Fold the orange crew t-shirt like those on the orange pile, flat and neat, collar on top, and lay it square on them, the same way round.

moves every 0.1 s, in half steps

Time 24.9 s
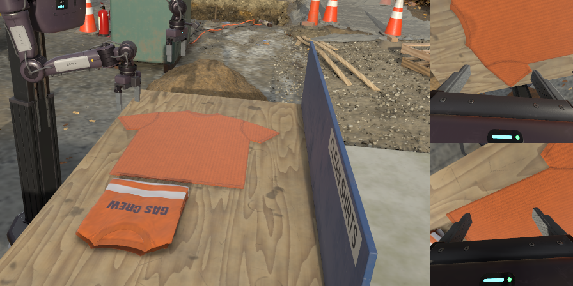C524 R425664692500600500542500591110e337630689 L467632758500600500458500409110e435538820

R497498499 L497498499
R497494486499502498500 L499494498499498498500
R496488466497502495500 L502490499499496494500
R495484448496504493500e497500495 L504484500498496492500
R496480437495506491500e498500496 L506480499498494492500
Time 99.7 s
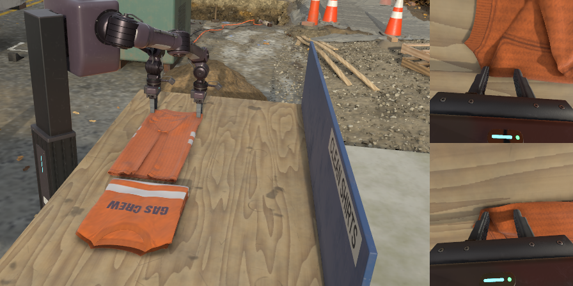C524 R494707781500600501489501401043e470606717 L438707787499600500489500401044e374610811

R496508493 L498512496500500500497
R497504495 L499506498500500500496
R496504493 L499506498500500500509
R496506493 L499506498
L499506498
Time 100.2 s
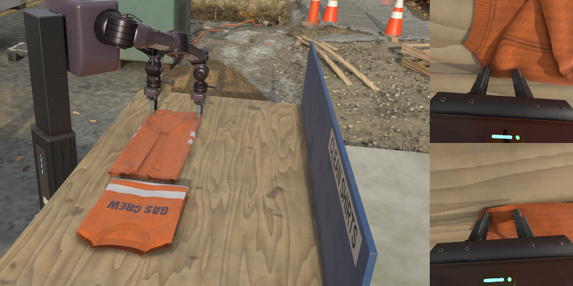C524 R494709781500600501489501401043e469607718 L438709787500600500489500401040e375611810

R496506493
L497506499
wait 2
R496506493501500502490 L497508499500500500490
R496504493501500502490 L497506499502500499490
R497504495500500500490 L497506499502498499490
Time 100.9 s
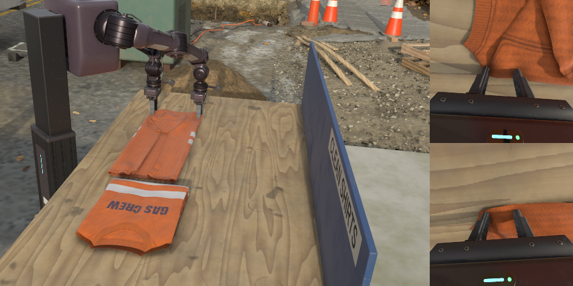C524 R494709781500600501489501401043e468607718 L438709787500600500489500401043e374611810

R497506495
hold
L497506499501500502500
R497506495501500502493 L497506499501500502494
hold
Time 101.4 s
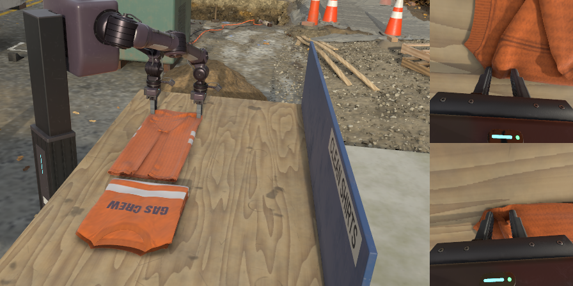C524 R494709781500600500489500401027e467607719 L438709787500600500489500401033e375611810

L497508499500500500494
hold
L497506499
hold
R496506497502500499491 L498508501503500501490
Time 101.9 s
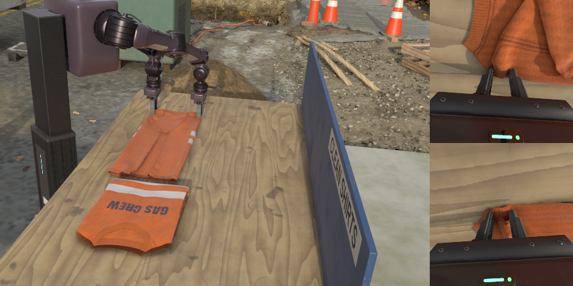C524 R494709781499600500489500401027e467608719 L438709787500600500489500401028e374611810

L498506501503500501490
hold
L498508501500500500503
hold
L497506499
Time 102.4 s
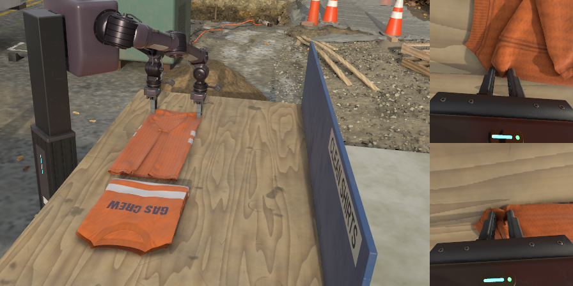C524 R494709781500600500489500401020e467607719 L438709787500600500489500401022e375611810

R497504495501500502492 L497506499500500500490
R497506495 L497508499500500500490
L497508499501500502490
L497506499
R498498496 L500500500500500500500
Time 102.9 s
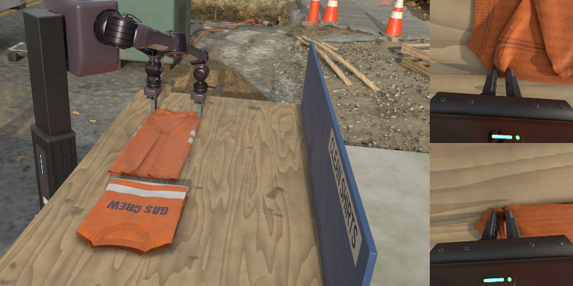C524 R494709781499600500489500401013e467607719 L438709787500600500489500401013e375611810

L500500500
hold
R497500495500500500503
hold
L499502498500500500503
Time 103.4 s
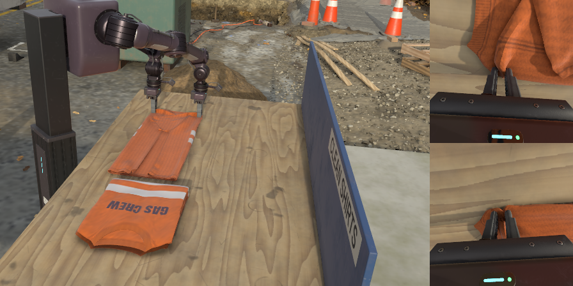C524 R494708781499600500489500401012e467607719 L439708787500600500489500401012e374611810

hold
R498500492500500500497 L499500498500500500497
hold
hold
R496500493500500500496 L498502496500500500508
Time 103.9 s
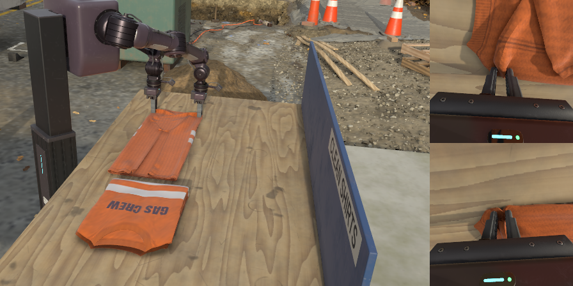C524 R494708781499600500489500401012e467607719 L439708788500600499489499401016e374611810

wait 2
L499500498
hold
L499502498500500500508
L499504498
hold
R496502493
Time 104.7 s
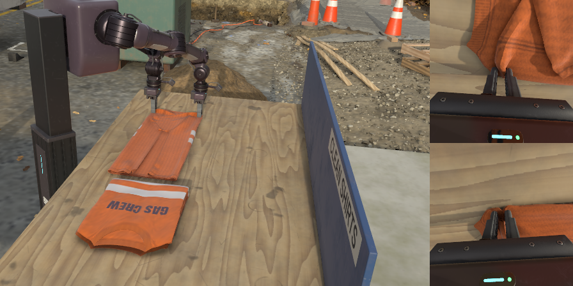C524 R494708781499600500489500401012e466608720 L439708787500600499488499401013e374611810

L499504498502500499490
R496502493 L499504498502500499494
L497506499501500502508
R497496495 L499500498500500500500
hold
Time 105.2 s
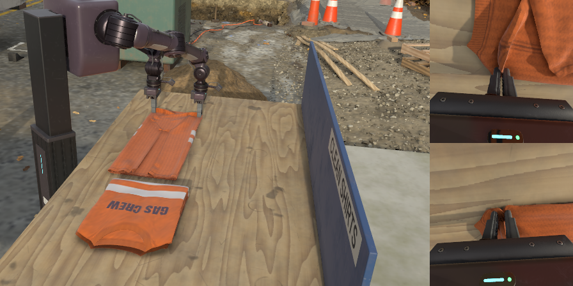C524 R494708781499600500489500401012e466608720 L439708787501600500488500401009e374611810

L500500500
hold
hold
hold
R498498492500500500494 L499500498500500500494
R498498492500500500494 L499500498500500500494
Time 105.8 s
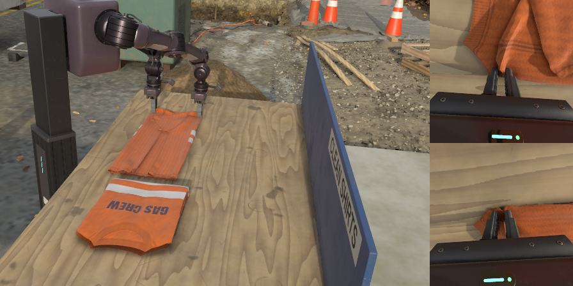C524 R494708781499600500489499401011e466608720 L439708787501600500488500401012e374611811

R496498493502500499494 L499500498500500500494
hold
R498500492500500500500
hold
R496498493500500500490
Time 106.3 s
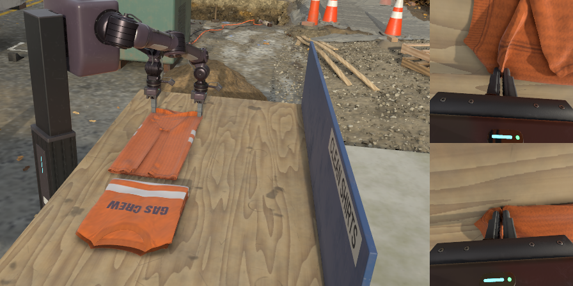C524 R494708781499600500489500401004e466608720 L439708787501600499488500401004e374611811

R496498493
L501500497
hold
hold
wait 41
R497494490 L498492496
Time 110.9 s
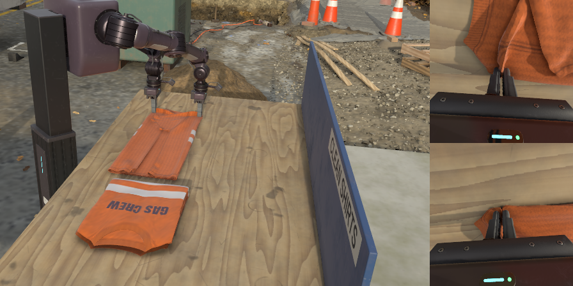C524 R494708781499600500489500401004e466608720 L439708787501600499488500401004e374611811

R497484490 L497484495501498502500
R499470489 L497472495
R497460486 L498462492
R497452481 L498452488e508472507
R497446481 L496446484e514458509
